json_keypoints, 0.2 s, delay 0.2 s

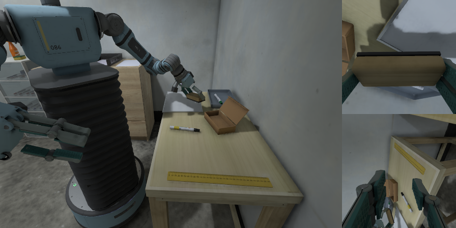R 555 -126 224, 43 77 -47, -23 -40 -88, 40. L 341 480 85, 20 55 -81, -98 17 -12, 106. Camera 861 -137 421, -67 56 -49, 66 75 -3
{"right": {"points": [503.1, -218.4, 279.5, 562.1, -113.7, 250.2, 548.2, -138.1, 196.8]}, "left": {"points": [317.7, 414.8, 182.7, 279.4, 491.2, 77.4, 402.8, 469.4, 92.4]}}

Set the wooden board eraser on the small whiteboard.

{"right": {"points": [502.9, -218.2, 279.5, 562.1, -113.7, 249.8, 548.3, -138.0, 197.1]}, "left": {"points": [246.1, 445.1, 170.2, 187.9, 507.5, 66.4, 308.6, 513.6, 72.9]}}
